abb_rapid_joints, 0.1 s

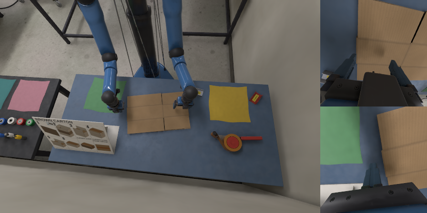R joints -7 18 89 0 -106 7, 541 -164 61, 0 0 -100, 0 100 0, 0. L joints 10 19 87 9 -107 -7, 541 259 62, -1 -15 -99, 0 -99 15, 94. Torso joints 701. Base. Camera 901 159 1067, -35 -4 -94, 4 100 -6
T_ROB_R: MoveAbsJ [-6.7,17.8,88.5,-0.2,-106.3,6.6], vmax, fine, tool0;
T_ROB_R: g_MoveTo 0.0;
T_ROB_L: MoveAbsJ [9.7,18.7,87.0,9.1,-107.4,-7.4], vmax, fine, tool0;
T_ROB_L: g_MoveTo 94.0;
Set_torso [701.5];
Set_base [0.0,0.0,0.0];

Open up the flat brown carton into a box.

T_ROB_R: MoveAbsJ [-6.8,17.3,89.7,-0.3,-106.7,6.8], vmax, fine, tool0;
T_ROB_R: g_MoveTo 0.4;
T_ROB_L: MoveAbsJ [9.9,18.2,88.1,9.2,-107.8,-7.5], vmax, fine, tool0;
Set_base [13.1,-6.7,2.0];
